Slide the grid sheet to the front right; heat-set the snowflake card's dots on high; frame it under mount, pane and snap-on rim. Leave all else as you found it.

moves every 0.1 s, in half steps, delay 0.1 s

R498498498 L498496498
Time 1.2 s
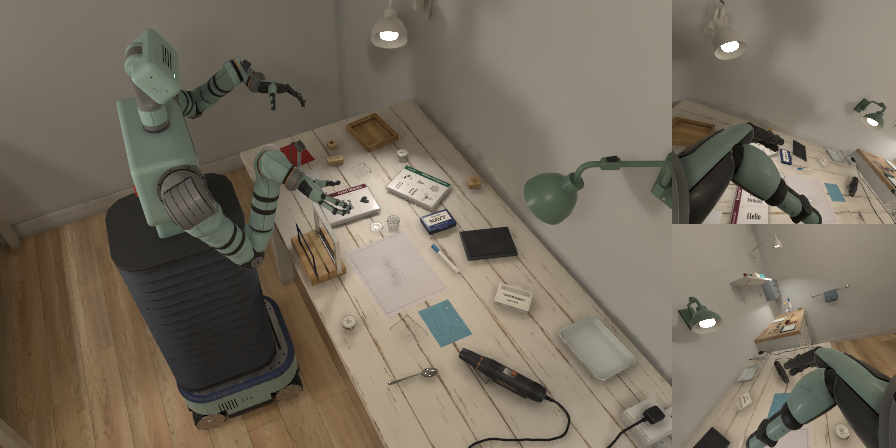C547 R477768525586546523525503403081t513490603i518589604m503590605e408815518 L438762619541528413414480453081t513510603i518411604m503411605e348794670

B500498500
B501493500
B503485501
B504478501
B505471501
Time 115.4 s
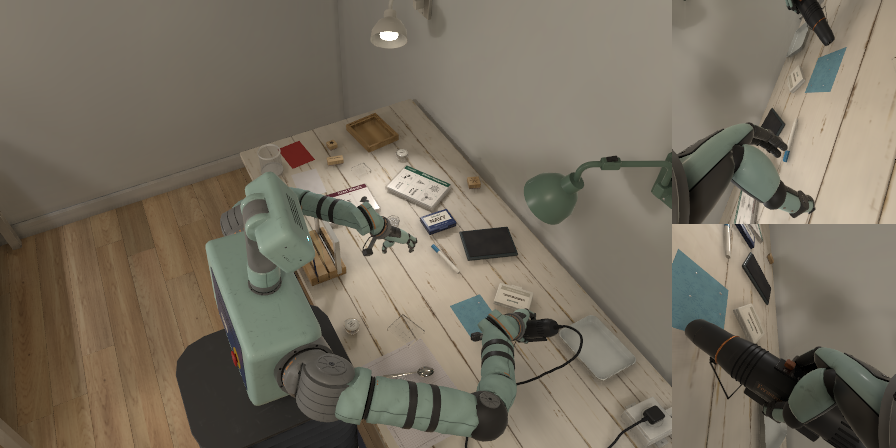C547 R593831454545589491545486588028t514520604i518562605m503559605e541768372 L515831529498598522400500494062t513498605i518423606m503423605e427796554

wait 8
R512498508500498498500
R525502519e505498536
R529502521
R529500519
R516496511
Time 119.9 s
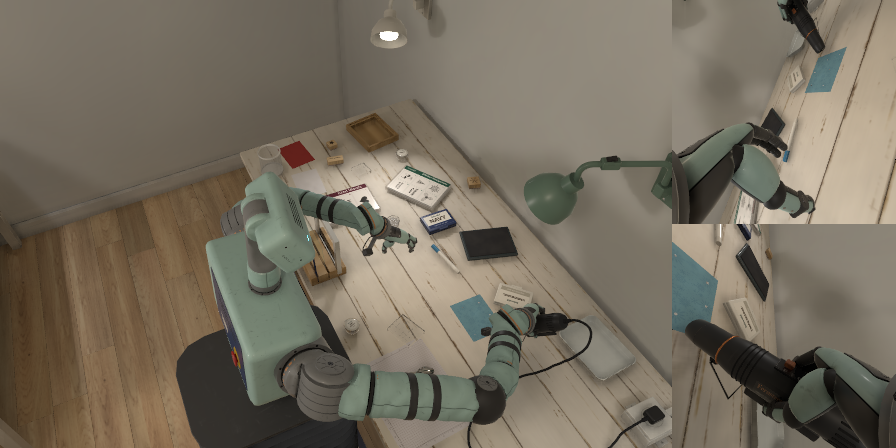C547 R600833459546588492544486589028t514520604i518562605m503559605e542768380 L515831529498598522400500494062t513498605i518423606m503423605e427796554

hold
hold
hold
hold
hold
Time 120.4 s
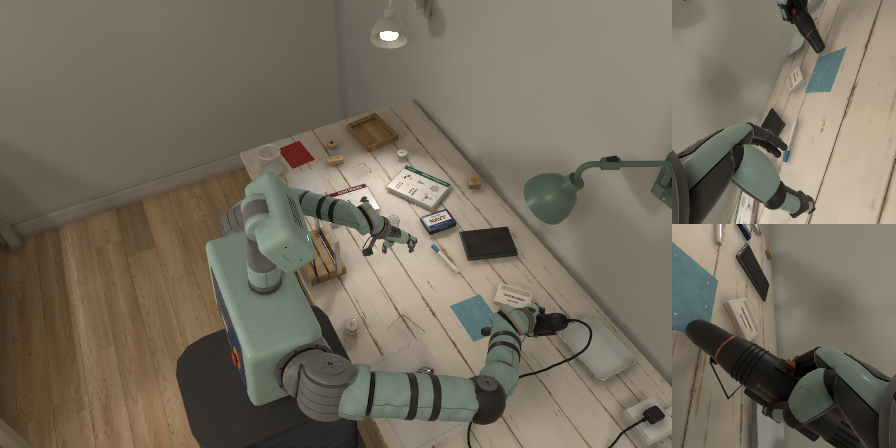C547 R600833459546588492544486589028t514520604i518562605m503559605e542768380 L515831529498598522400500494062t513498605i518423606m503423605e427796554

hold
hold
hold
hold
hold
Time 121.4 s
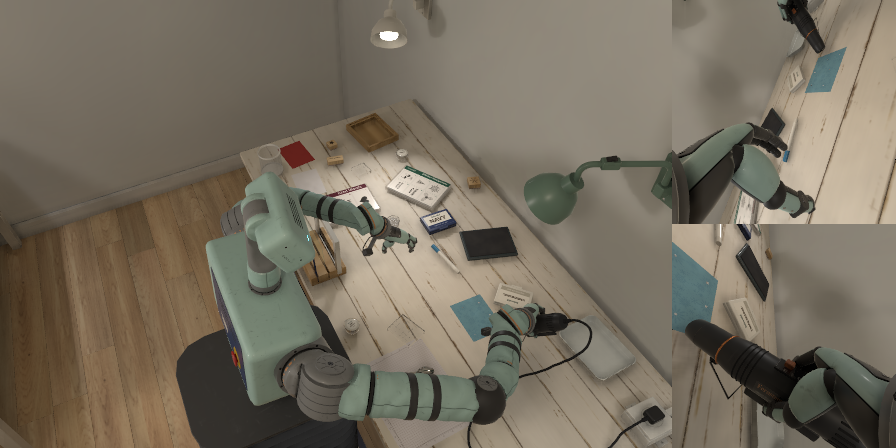C547 R600833459546588492544486589028t514520604i518562605m503559605e542768380 L515831529498598522400500494062t513498605i518423606m503423605e427796554

hold
hold
hold
hold
hold
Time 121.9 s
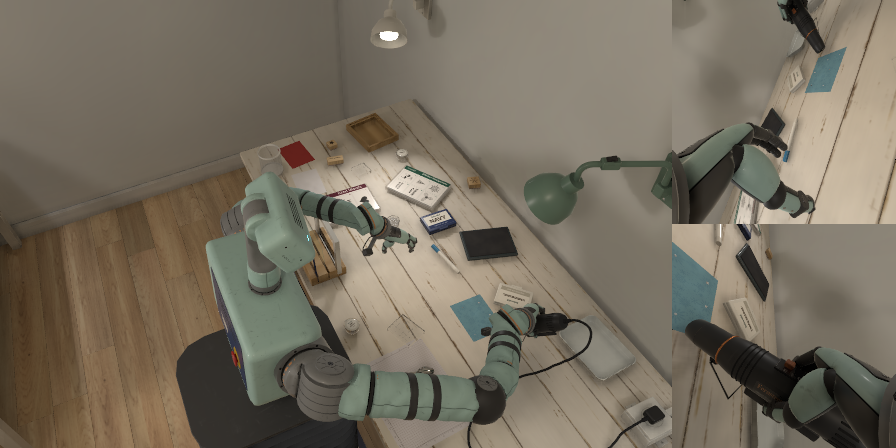C547 R600833459546588492544486589028t514520604i518562605m503559605e542768380 L515831529498598522400500494062t513498605i518423606m503423605e427796554

hold
hold
hold
hold
hold
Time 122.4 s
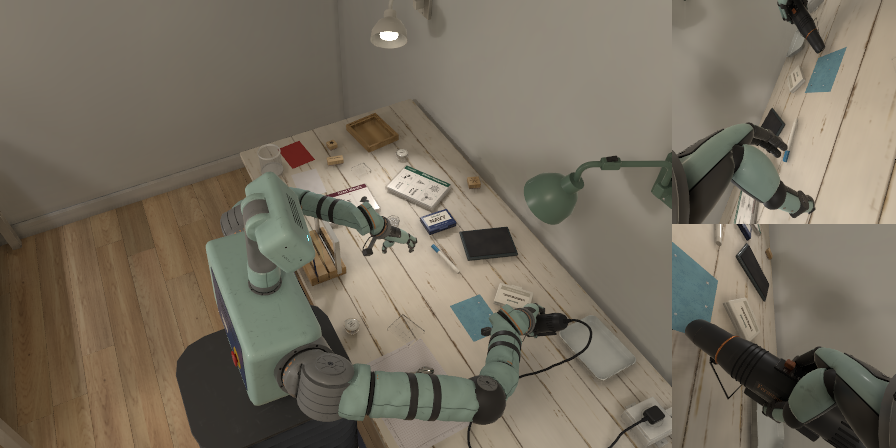C547 R600833459546588492544486589028t514520604i518562605m503559605e542768380 L515831529498598522400500494062t513498605i518423606m503423605e427796554

hold
hold
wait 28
R500494508
R503494518
R507494526
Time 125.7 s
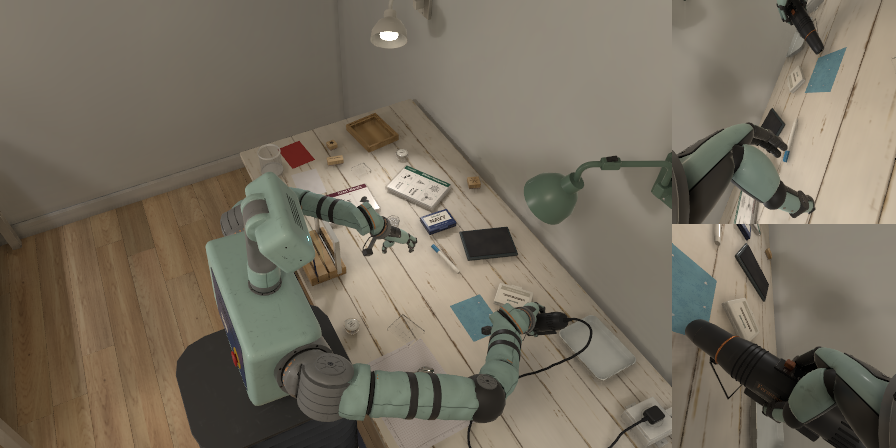C547 R601833461546588492544486589028t514520604i518562605m503559605e542768382 L515831529498598522400500494062t513498605i518423606m503423605e427796554

R511494530
R511494532498502500500
R509494532
R507492526
R503492516
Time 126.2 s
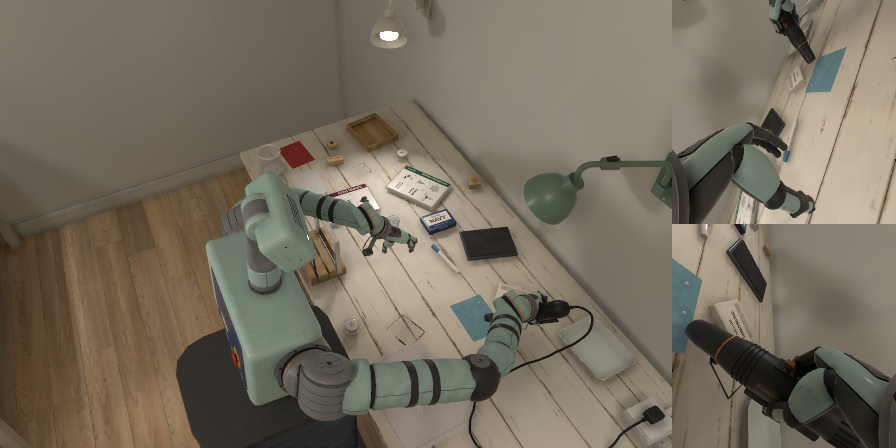C547 R605832470546588490545487589028t514520604i518562605m503559605e541768394 L515831530498598522400500494062t513498605i518423606m503423605e427796554

R500494506
hold
hold
hold
hold
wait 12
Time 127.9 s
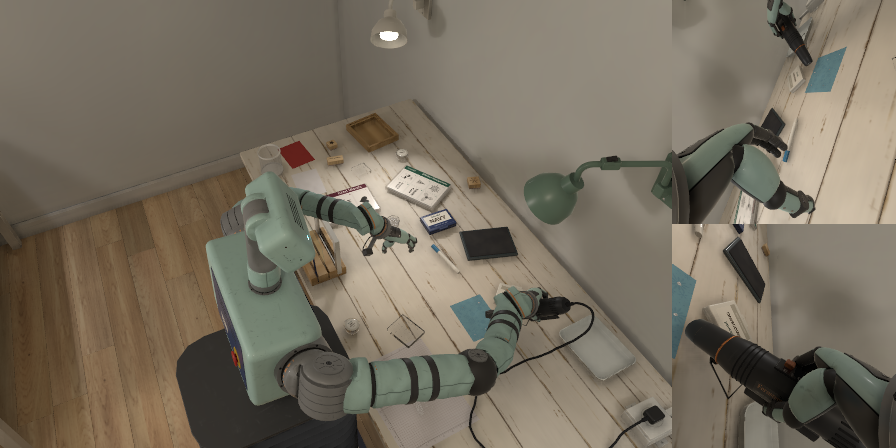C547 R605832471546588490545487589028t514520604i518562605m503559605e541768395 L515831530498598522400500494062t513498605i518423606m503423605e427796554

hold
hold
hold
Rt501536483i500482496
hold
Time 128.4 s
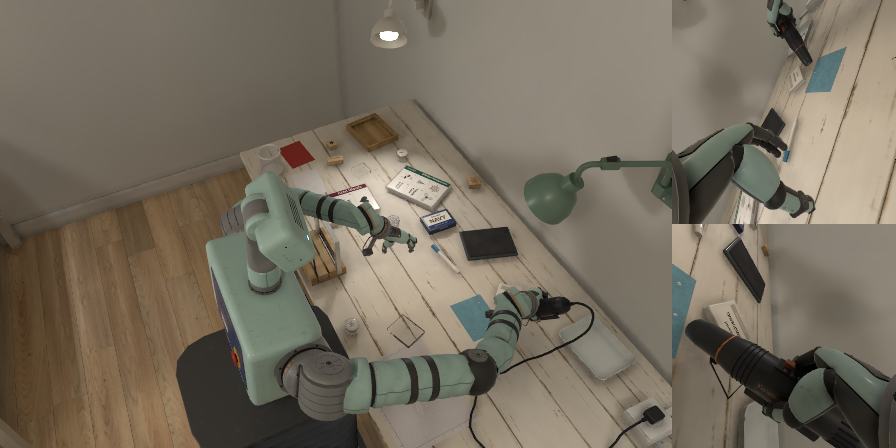C547 R605832471546588490545487589028t514520604i518562605m503559605e541768395 L515831530498598522400500494062t513498605i518423606m503423605e427796554

hold
hold
hold
hold
hold
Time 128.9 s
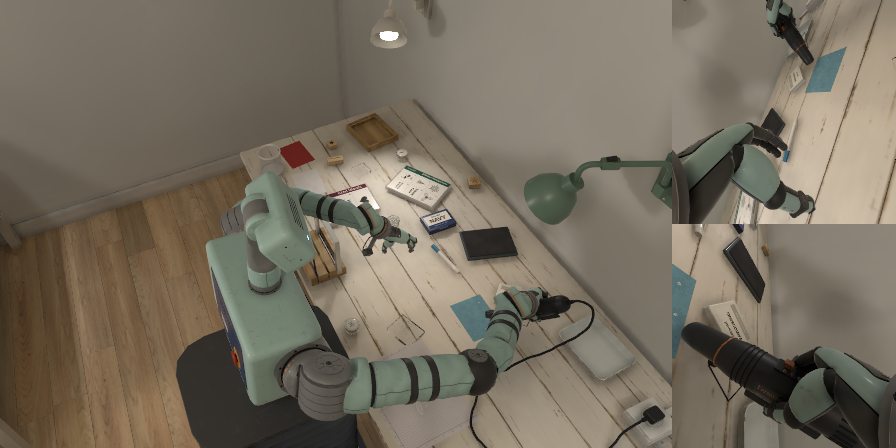C547 R605832471546588490545487589028t513520604i518562605m503559605e541768395 L515831530498598522400500494062t513498605i518423606m503423605e427796554

hold
hold
hold
hold
hold
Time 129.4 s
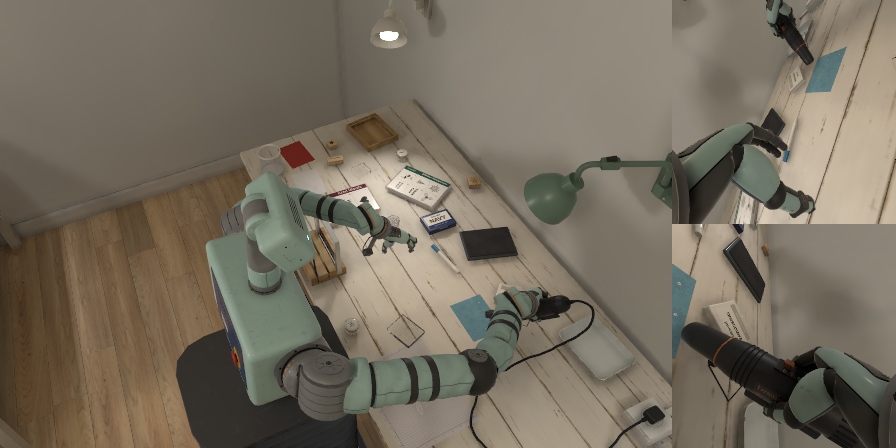C547 R605832471546588490545487589028t513520604i518562605m503559605e541768395 L515831530498598522400500494062t513498605i518423606m503423605e427796554

hold
Rt503536482i499481495
hold
hold
hold
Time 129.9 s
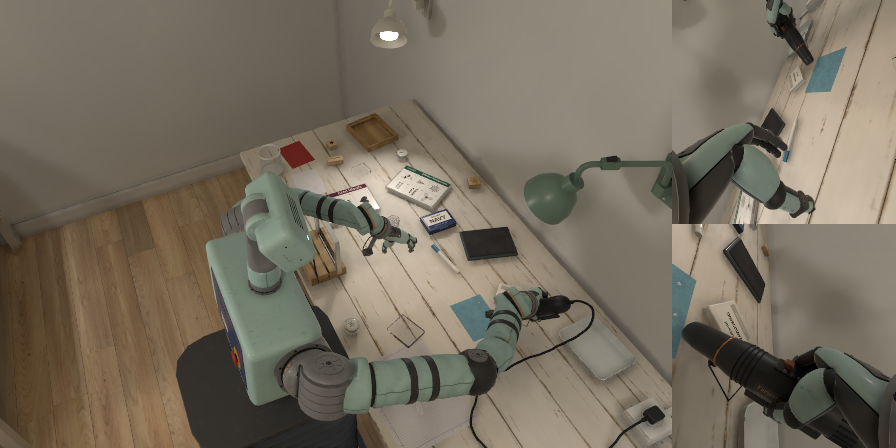C547 R605832471546588490545487589028t513520604i518562605m503559605e541768395 L515831530498598522400500494062t513498605i518423606m503423605e427796554

hold
hold
hold
hold
Rt504536483
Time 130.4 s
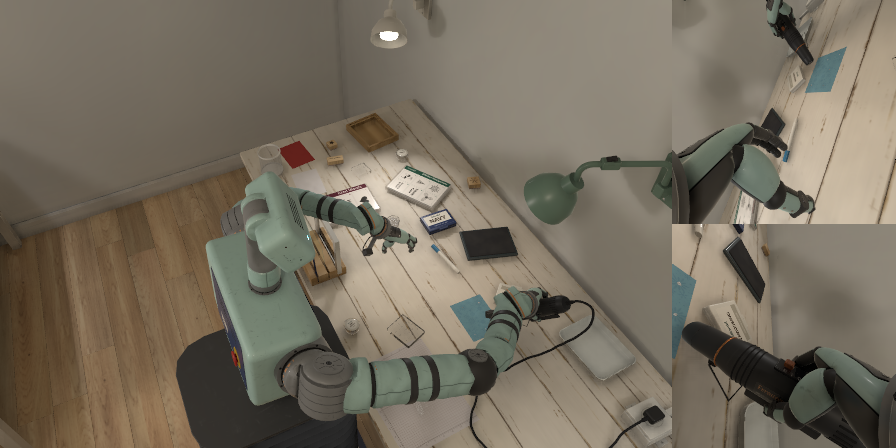C547 R605832471546588490545487589028t513520604i518562605m503559605e541768395 L515831530498598522400500494062t513498605i518423606m503423605e427796554

hold
hold
hold
hold
hold
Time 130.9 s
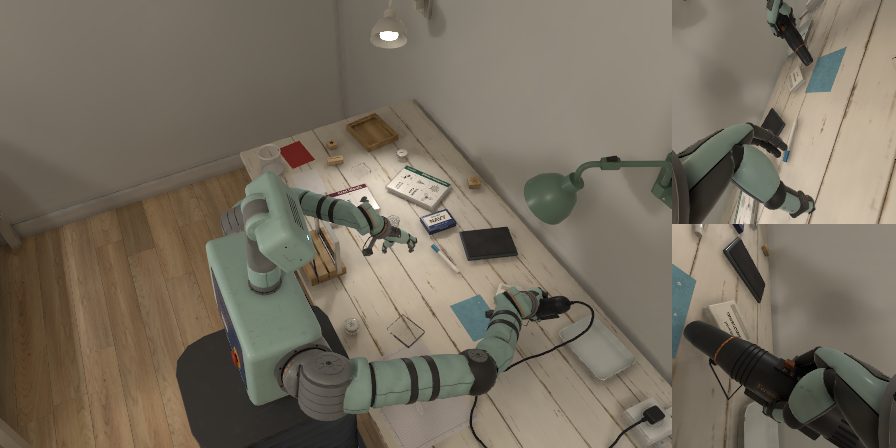C547 R605832471546588490545487589028t514520604i518563605m503559605e541768395 L515831530498598522400500494062t513498605i518423606m503423605e427796554

hold
hold
hold
hold
hold
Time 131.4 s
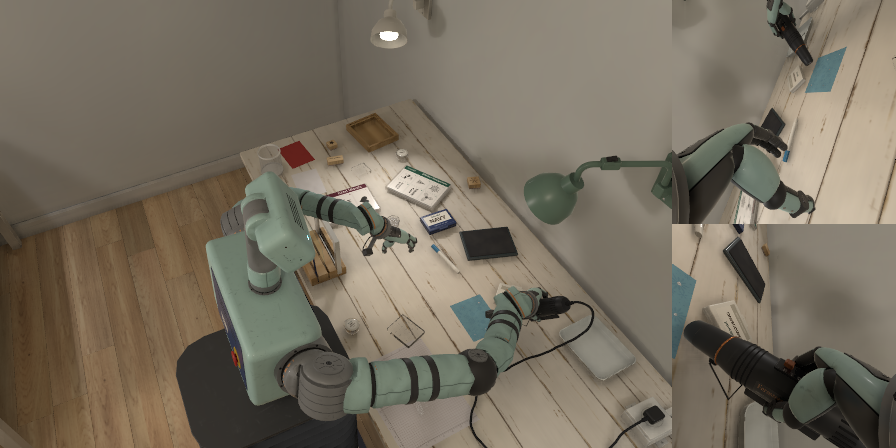C547 R605832471546588490545487589028t514520604i518563605m503559605e541768395 L515831530498598522400500494062t513498605i518423606m503423605e427796554

hold
hold
hold
hold
hold
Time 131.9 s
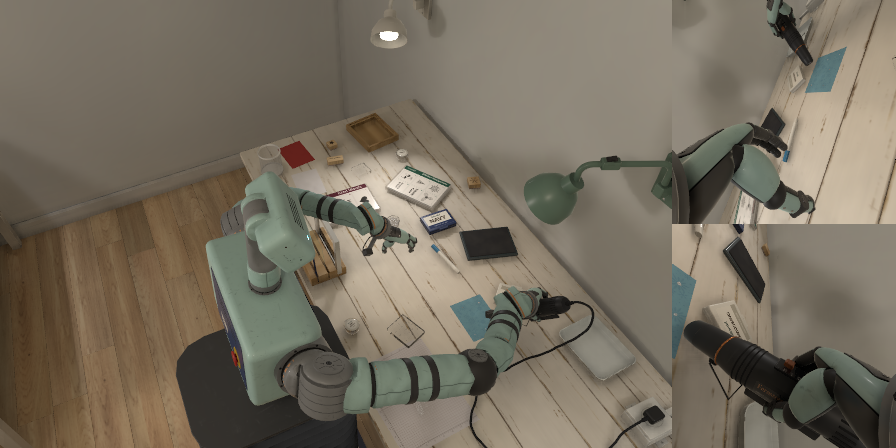C547 R605832471546588490545487589028t514520604i518563605m503559605e541768395 L515831530498598522400500494062t513498605i518423606m503423605e427796554

hold
hold
hold
hold
hold
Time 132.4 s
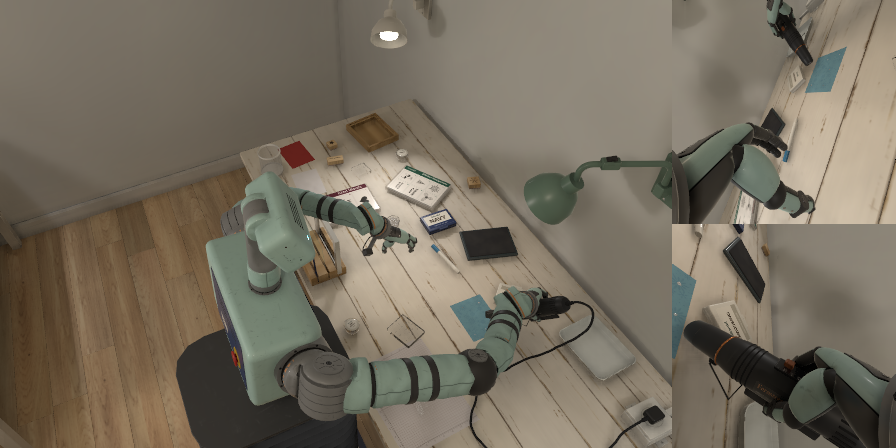C547 R605832471546588490545487589028t514520604i518563605m503559605e541768395 L515831530498598522400500494062t513498605i518423606m503423605e427796554

hold
hold
hold
hold
hold
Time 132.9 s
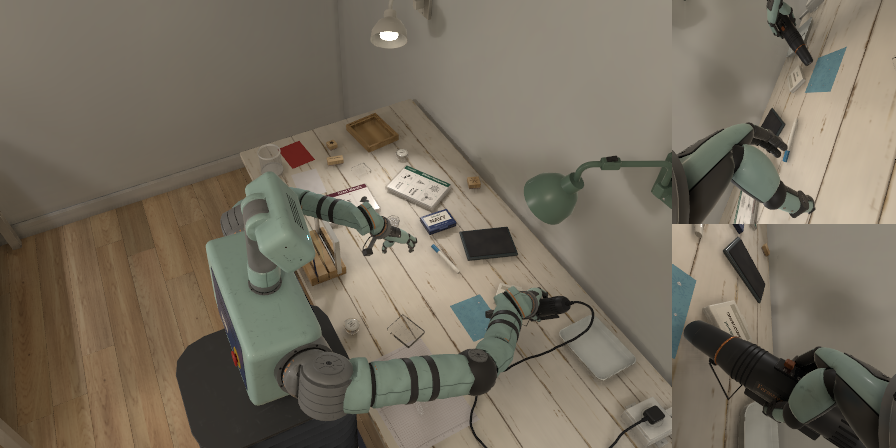C547 R605832471546588490545487589028t514520604i518563605m503559605e541768395 L515831530498598522400500494062t513498605i518423606m503423605e427796554

hold
hold
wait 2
Rt504536482
hold
hold
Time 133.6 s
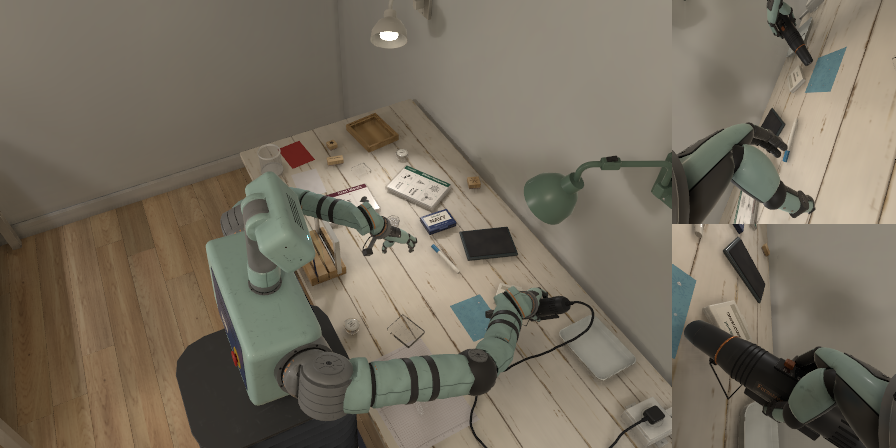C547 R605832471546588490545487589028t515520604i518563605m503559605e541768395 L515831530498598522400500494062t513498605i518423606m503423605e427796554

hold
hold
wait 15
R492496504
R486496514
R481494521502500500500
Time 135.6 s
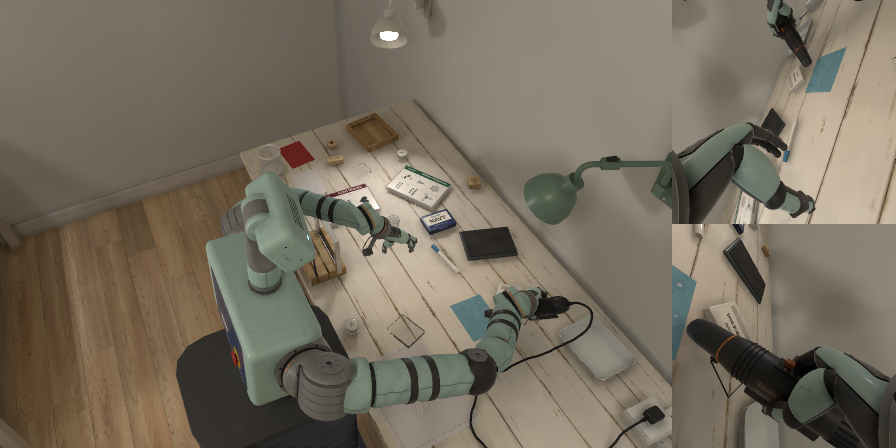C547 R604833473546588490545487589028t515521604i518563605m503559605e540769396 L515831529498598522400500494062t513498605i518423606m503423605e427796554

R479494527
R479494529
R479494527
R483494519
R486494514
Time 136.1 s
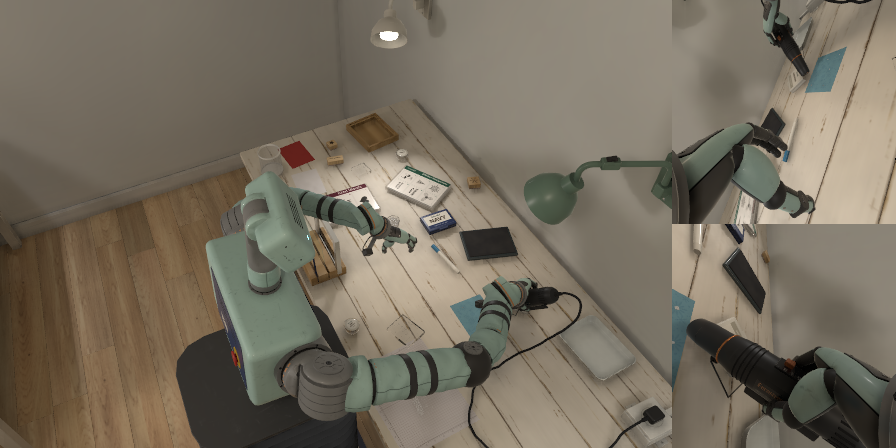C547 R599832480546588491545486588028t515521604i518563605m503559605e539770401 L515831530498598522400500494062t513498605i518423606m503423605e427796554

Rt502535483
R496494500
hold
hold
hold
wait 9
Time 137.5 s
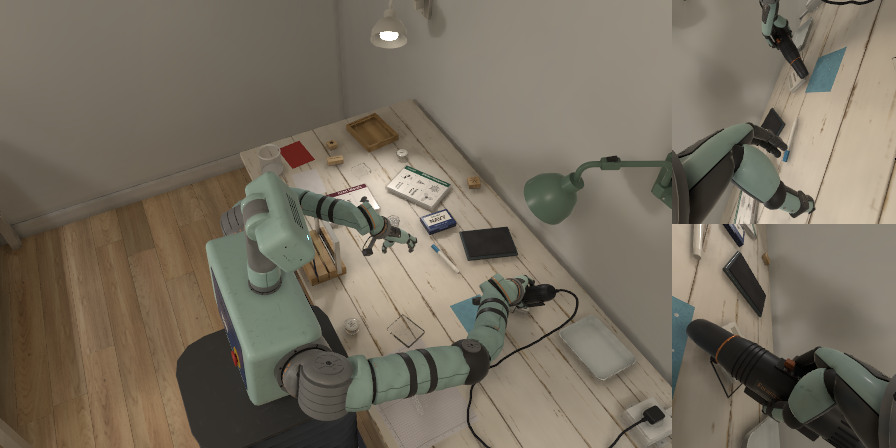C547 R599832481546588491545486588028t515521604i518563605m503559605e539770402 L515831530498598522400500494062t513498605i518423606m503423605e427796554

hold
hold
hold
hold
hold
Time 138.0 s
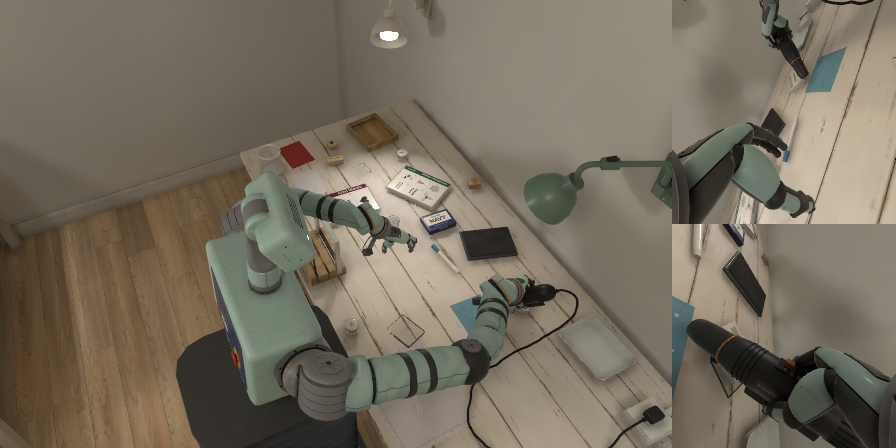C547 R599832481546588491545486588028t515521604i518563605m503559605e539770402 L515831530498598522400500494062t513498605i518423606m503423605e427796554

hold
hold
Rt501535483
hold
hold
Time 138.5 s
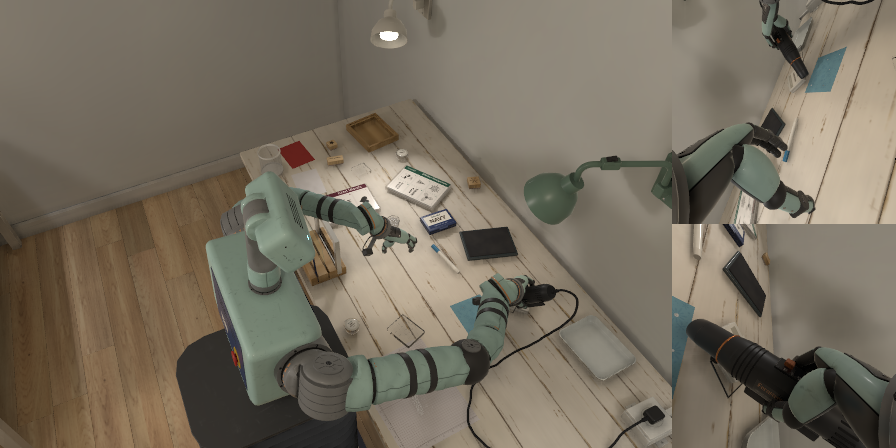C547 R599832481546588491545486588028t515521604i518563605m503559605e539770402 L515831530498598522400500494062t513498605i518423606m503423605e427796554

hold
hold
hold
hold
hold
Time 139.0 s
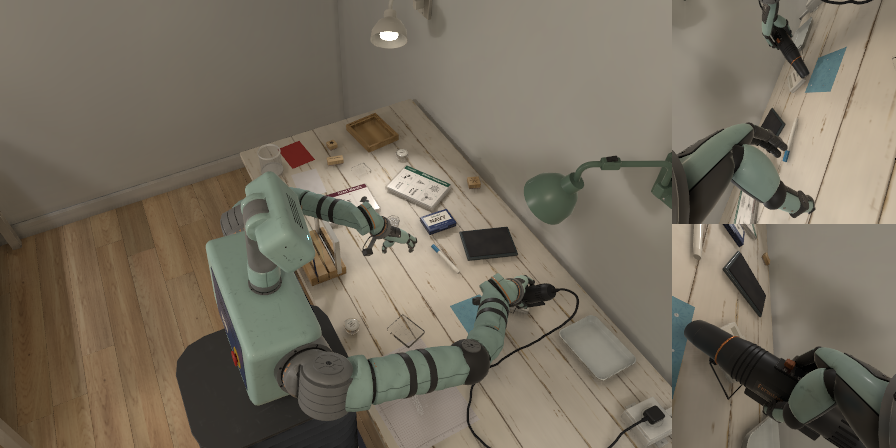C547 R599832481546588491545486588028t514520604i518563605m503559605e539770402 L515831530498598522400500494062t513498605i518423606m503423605e427796554

hold
hold
hold
hold
hold
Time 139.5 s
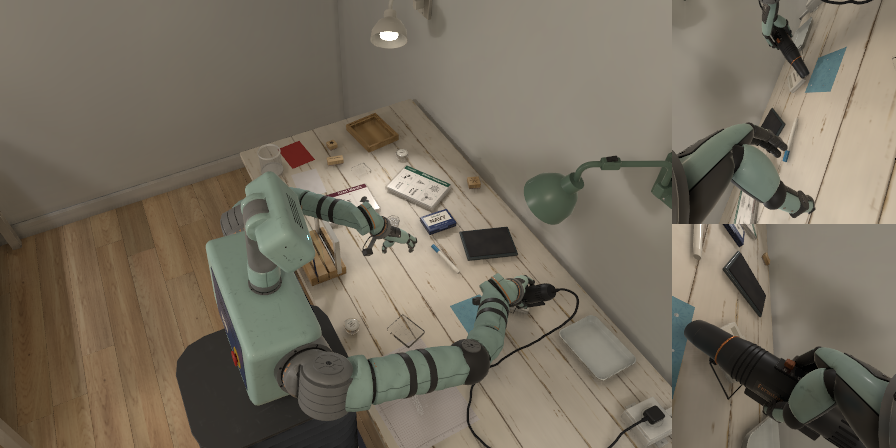C547 R599832481546588491545486588028t514520604i518563605m503559605e539770402 L515831530498598522400500494062t513498605i518423606m503423605e427796554

hold
hold
hold
hold
hold
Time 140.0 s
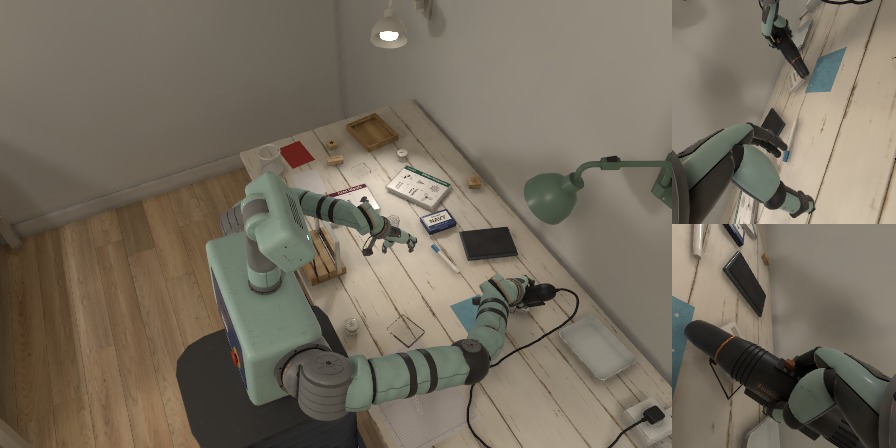C547 R599832481546588491545486588028t514520604i518563605m503559605e539770402 L515831530498598522400500494062t513498605i518423606m503423605e427796554

hold
hold
hold
hold
hold
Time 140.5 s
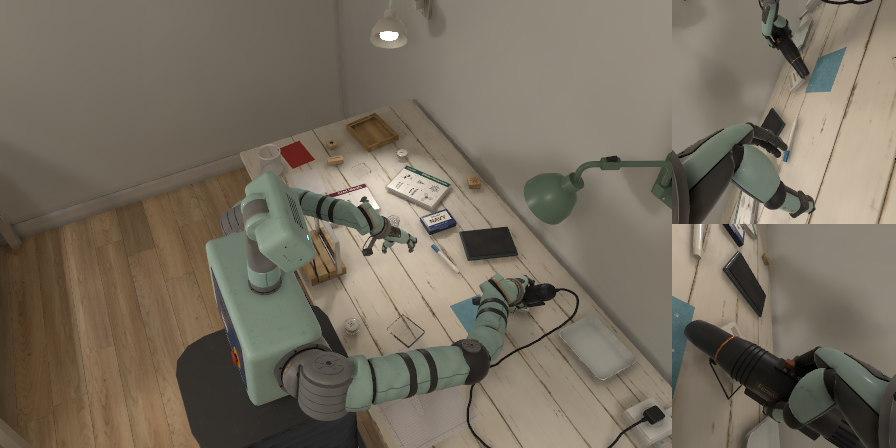C547 R599832481546588491545486588028t514520604i518563605m503559605e539770402 L515831530498598522400500494062t513498605i518423606m503423605e427796554

hold
hold
hold
hold
hold
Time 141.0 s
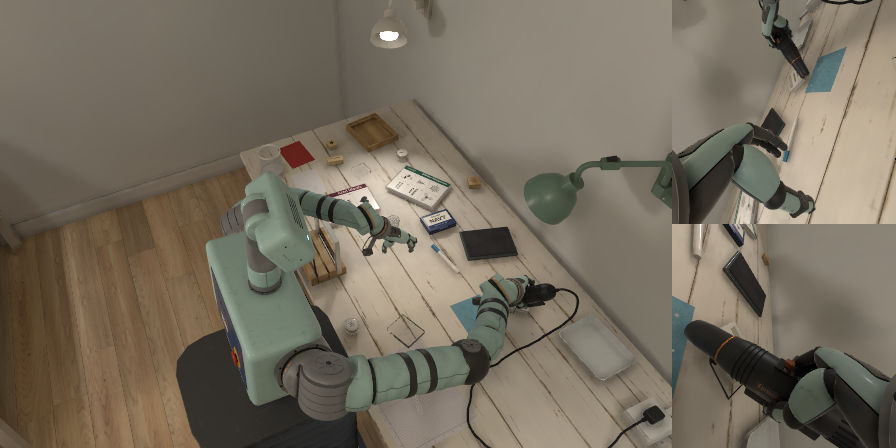C547 R599832481546588491545486588028t514520604i518563605m503559605e539770402 L515831530498598522400500494062t513498605i518423606m503423605e427796554

hold
hold
hold
hold
hold
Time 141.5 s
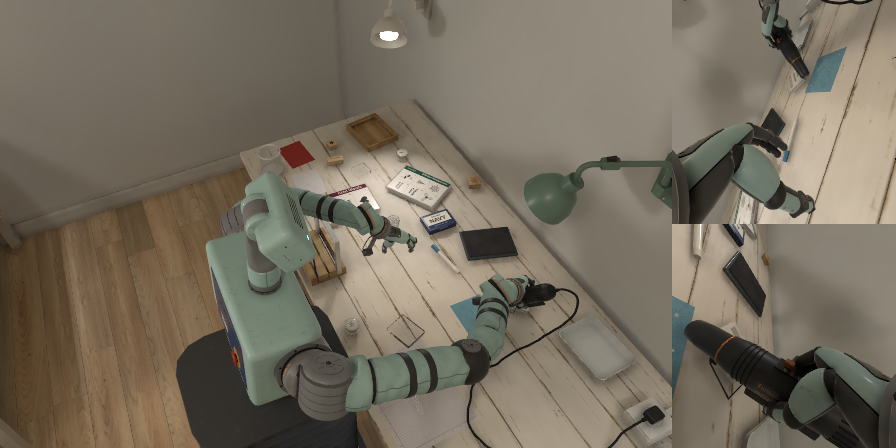C547 R599832481546588491545486588028t514520604i518563605m503559605e539770402 L515831530498598522400500494062t513498605i518423606m503423605e427796554

hold
hold
hold
hold
hold
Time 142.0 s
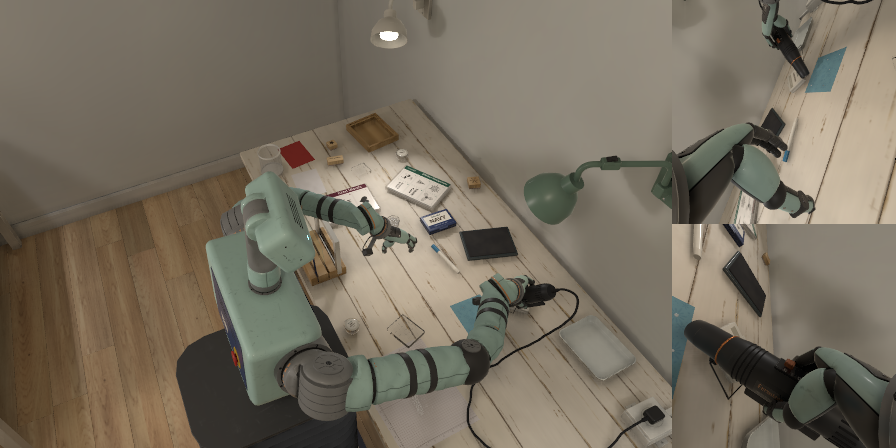C547 R599832481546588491545486588028t514520604i518563605m503559605e539770402 L515831530498598522400500494062t513498605i518423606m503423605e427796554

hold
hold
hold
hold
hold
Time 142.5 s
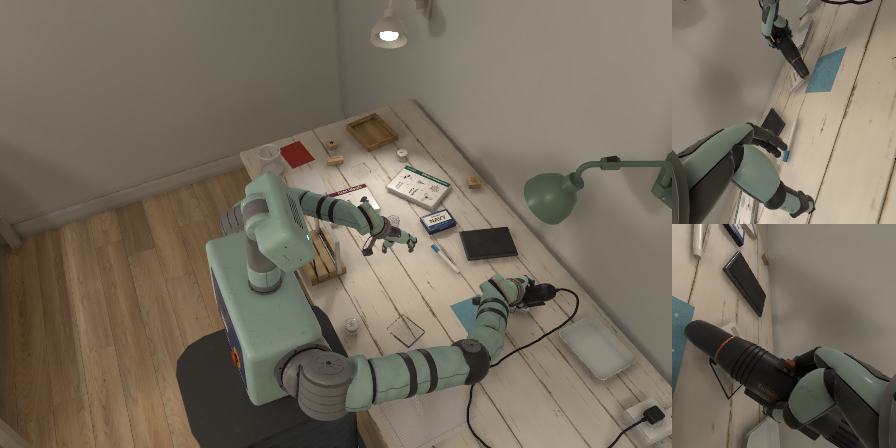C547 R599832481546588491545486588028t514520604i518563605m503559605e539770402 L515831530498598522400500494062t513498605i518423606m503423605e427796554

hold
hold
hold
hold
hold
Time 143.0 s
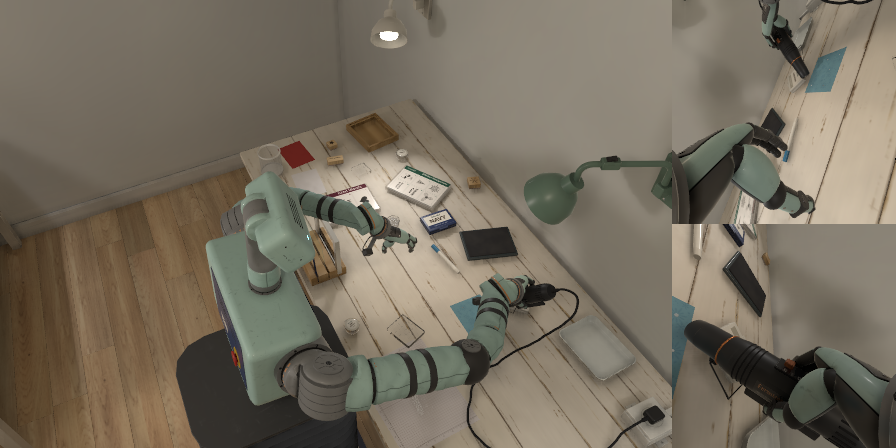C547 R599832481546588491545486588028t514520604i518563605m503559605e539770402 L515831530498598522400500494062t513498605i518423606m503423605e427796554

hold
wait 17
R488496494
R478494491e504494490
R470494489
R466494489500498502500
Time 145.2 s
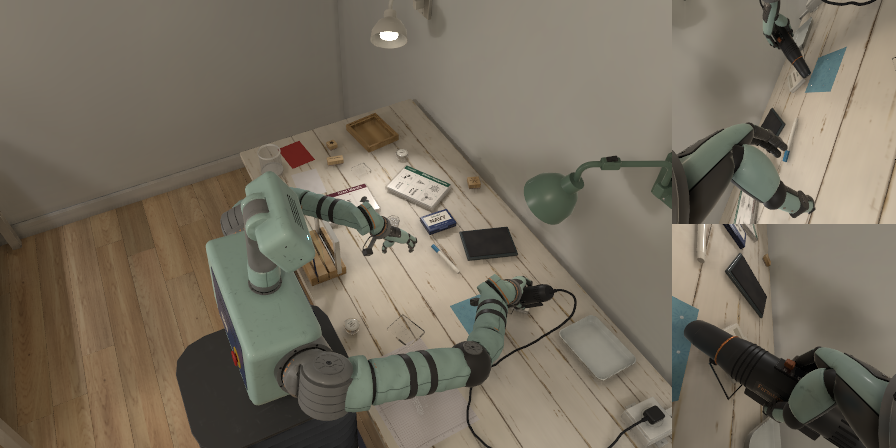C547 R596832481546588491545486588028t514520604i518563605m503559605e540769399 L515831530498598522400500494062t513498605i518423606m503423605e427796554

R462496487
R464496489
R472494491
R478494493
hold
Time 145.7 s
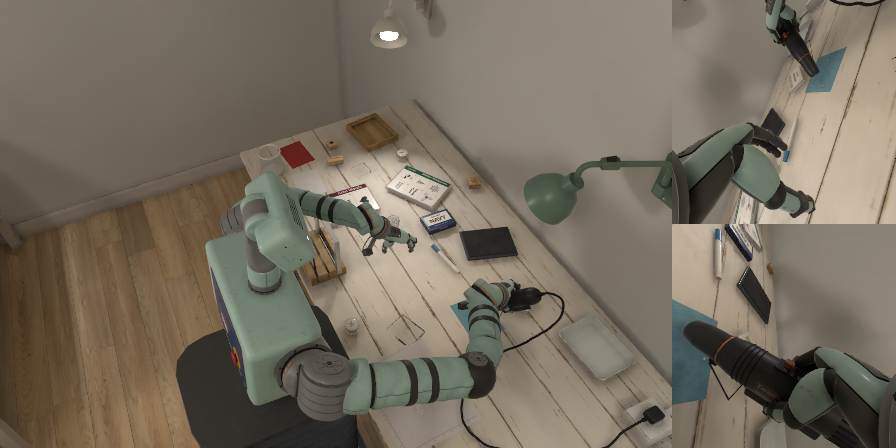C547 R587832478545589492544486589028t514520604i518563605m503559605e541770393 L515831530498598522400500494062t513498605i518423606m503423605e427796554

R496496496
hold
hold
Rt504535483
hold
hold
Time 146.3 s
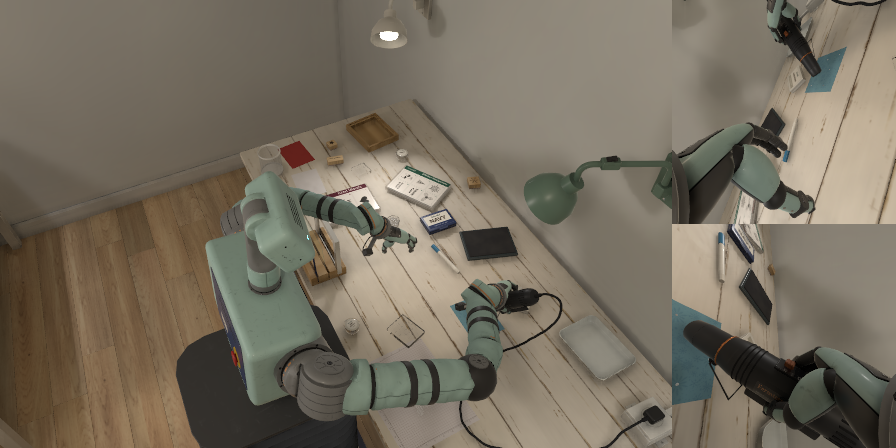C547 R587832478545589491544486589028t514520604i518563605m503559605e541770393 L515831530498598522400500494062t513498605i518423606m503423605e427796554

hold
hold
hold
hold
hold
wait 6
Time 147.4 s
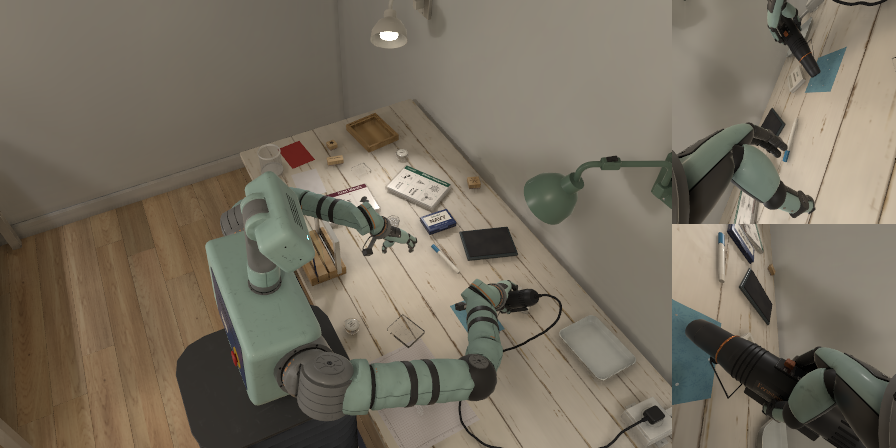C547 R587832478545589491544486589028t515520604i518563605m503559605e541770393 L515831530498598522400500494062t513498605i518423606m503423605e427796554

hold
hold
hold
hold
hold
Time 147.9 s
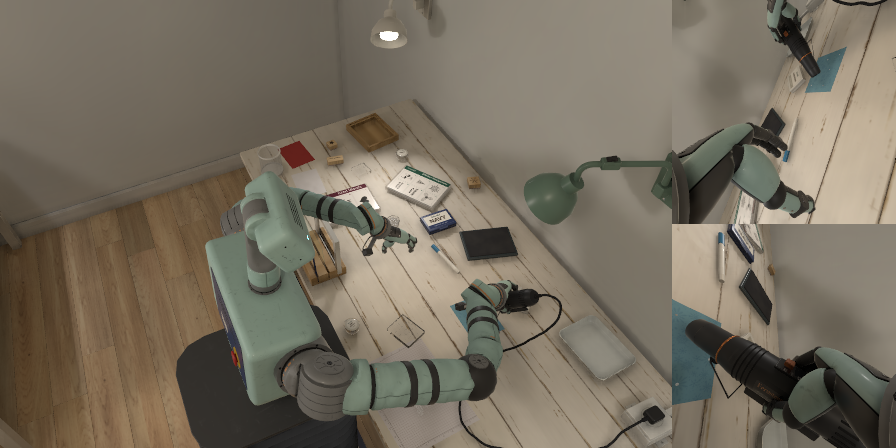C547 R587832478545589491544486589028t515520604i518563605m503559605e541770393 L515831530498598522400500494062t513498605i518423606m503423605e427796554

hold
hold
hold
hold
hold
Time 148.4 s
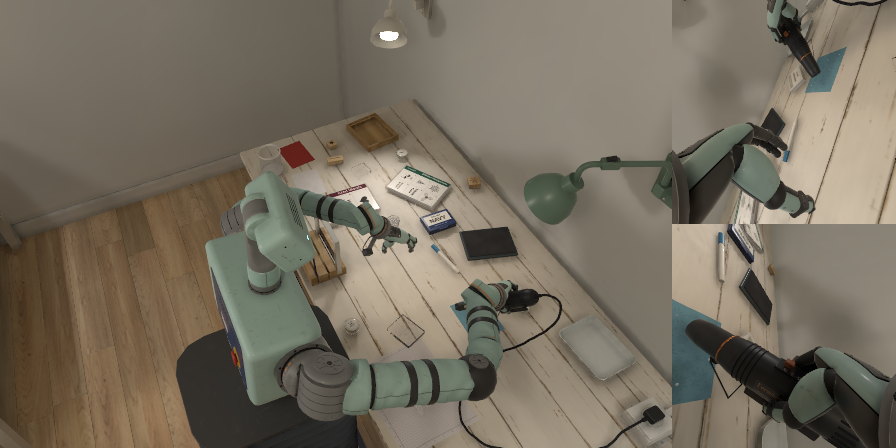C547 R587832478545589491544486589028t515520604i518563605m503559605e541770393 L515831530498598522400500494062t513498605i518423606m503423605e427796554

hold
hold
hold
hold
hold
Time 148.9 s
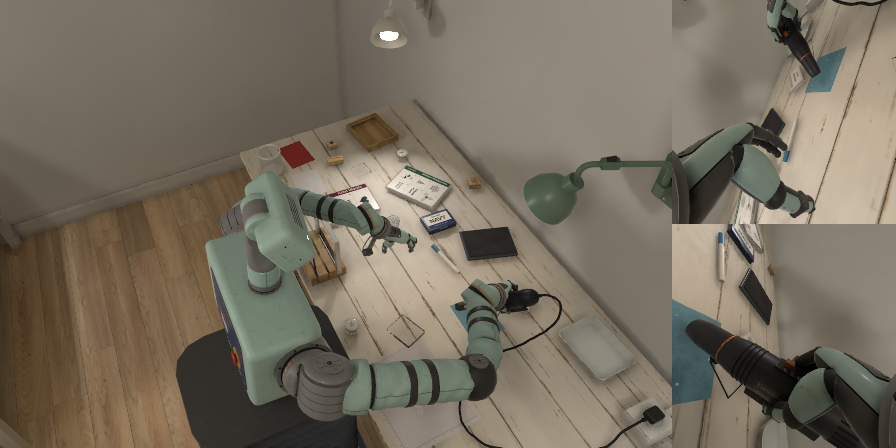C547 R587832478545589491544486589028t515520604i518563605m503559605e541770393 L515831530498598522400500494062t513498605i518423606m503423605e427796554

hold
hold
hold
hold
hold
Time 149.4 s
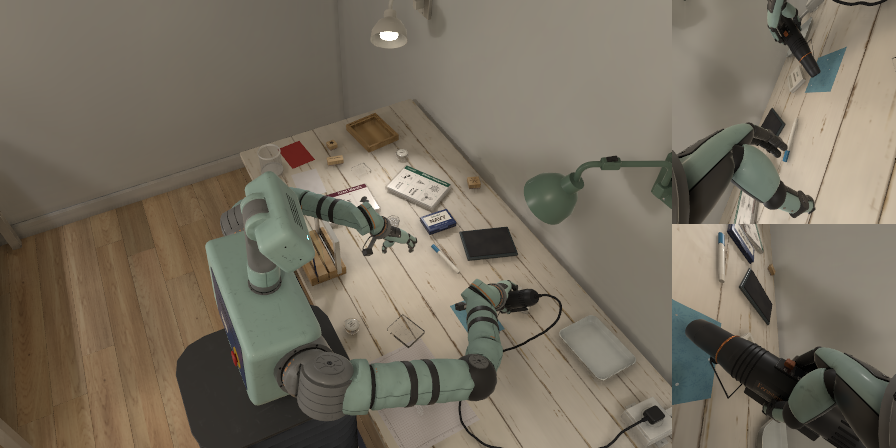C547 R587832478545589491544486589028t515520604i518563605m503559605e541770393 L515831530498598522400500494062t513498605i518423606m503423605e427796554

Rt502535483i500480495
hold
hold
hold
hold
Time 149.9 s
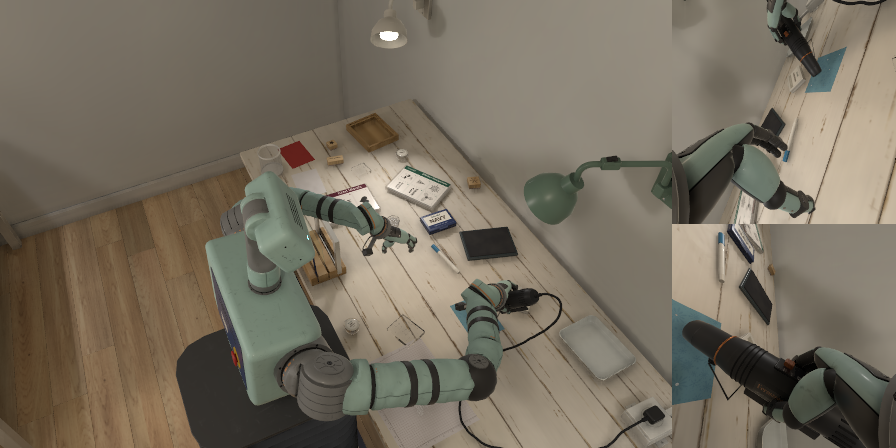C547 R587832478545589491544486589028t514520604i519562605m504559605e541770393 L515831530498598522400500494062t513498605i518423606m503423605e427796554

hold
hold
hold
hold
hold
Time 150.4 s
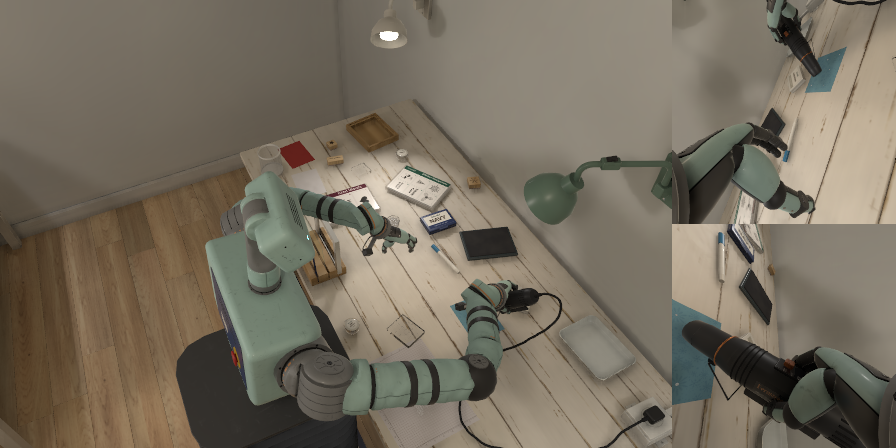C547 R587832478545589491544486589028t514520604i519562605m504559605e541770393 L515831530498598522400500494062t513498605i518423606m503423605e427796554

hold
hold
hold
hold
hold
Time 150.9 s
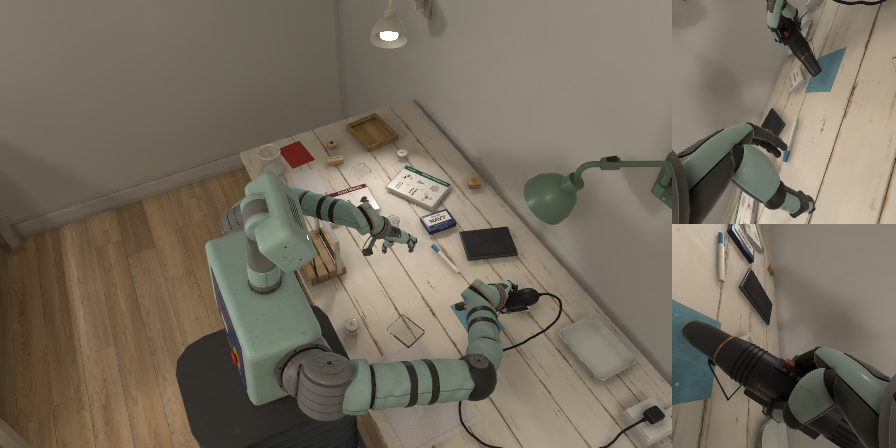C547 R587832478545589491544486589028t514520604i519562605m504559605e541770393 L515831530498598522400500494062t513498605i518423606m503423605e427796554

hold
hold
hold
hold
hold
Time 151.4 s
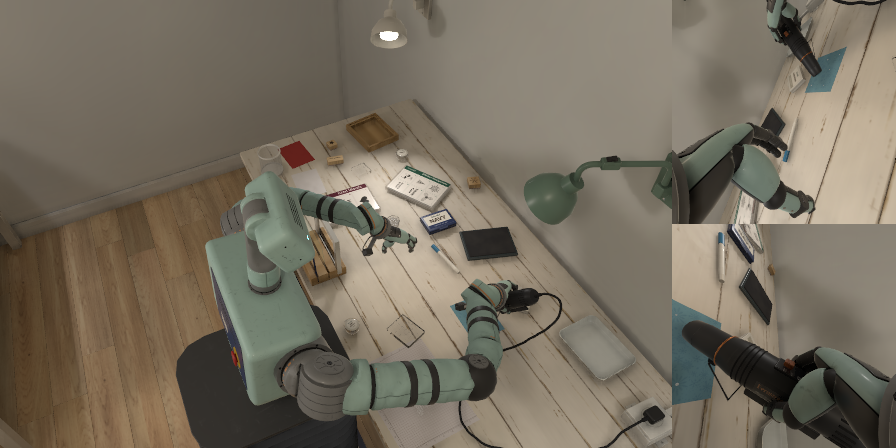C547 R587832478545589491544486589028t514520604i519562605m504559605e541770393 L515831530498598522400500494062t513498605i518423606m503423605e427796554

hold
hold
hold
hold
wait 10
Rt504535483i498480494
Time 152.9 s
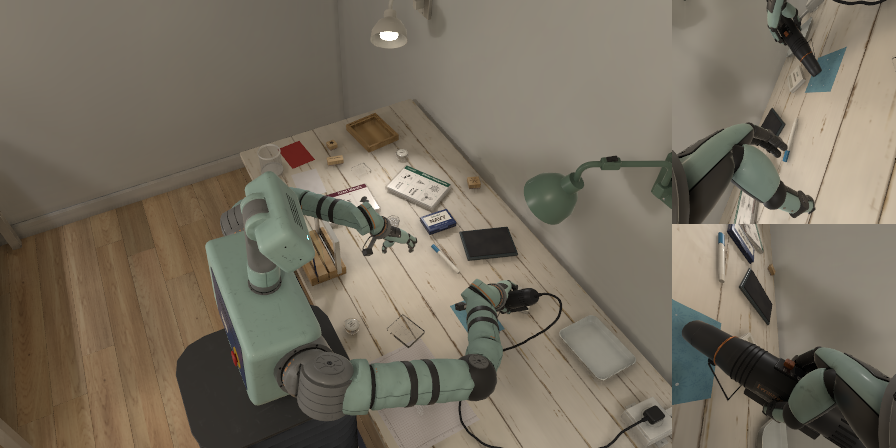C547 R587832478545589491544486589028t514520604i519562605m504559605e541770393 L515831530498598522400500494062t513498605i518423606m503423605e427796554

hold
hold
hold
hold
hold
hold
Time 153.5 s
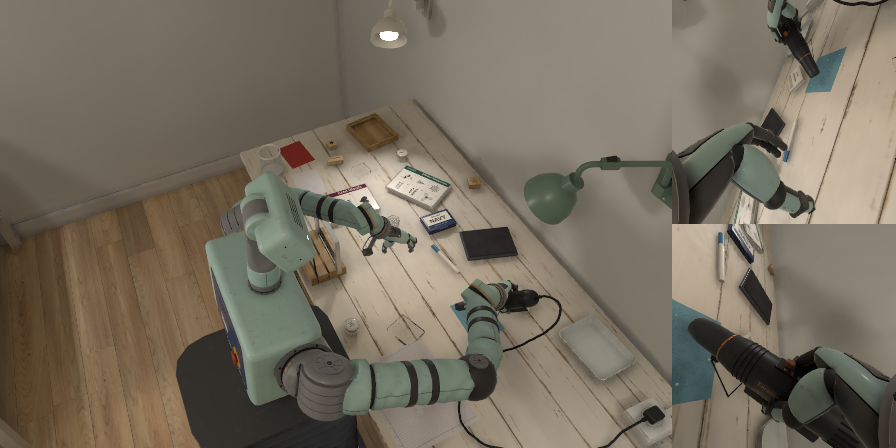C547 R587832478545589491544486589028t516520604i517562605m503559605e541770393 L515831530498598522400500494062t513498605i518423606m503423605e427796554

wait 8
Rt501535483i500481495
hold
R498494494
R502494486
R507496476
R509496466
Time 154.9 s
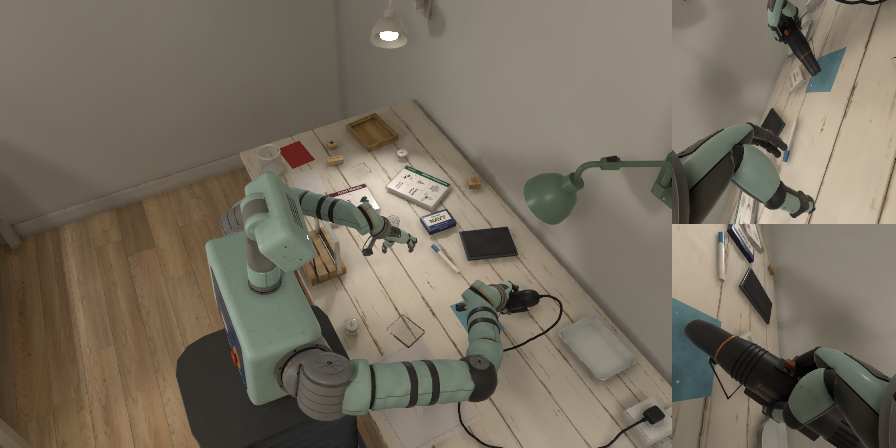C547 R588832476545589491544486589028t515520604i518562605m503559605e541770391 L515831530498598522400500494062t513498605i518423606m503423605e427796554

R511494462
R511494462500502500500
R509496468
R507496474e502494486
R503496484e502494494
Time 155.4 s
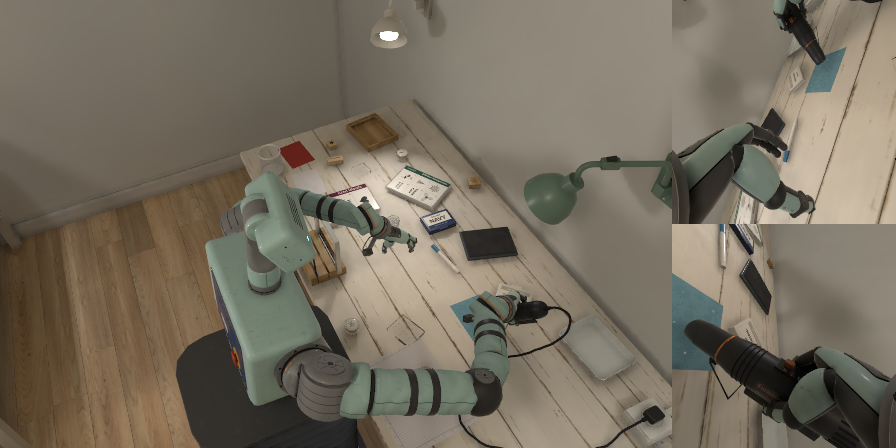C547 R591832467545589491545486588028t514520604i518562605m503559605e542769383 L515831529498598522400500494062t513498605i518423606m503423605e427796554

Re500496500
hold
hold
hold
hold
hold
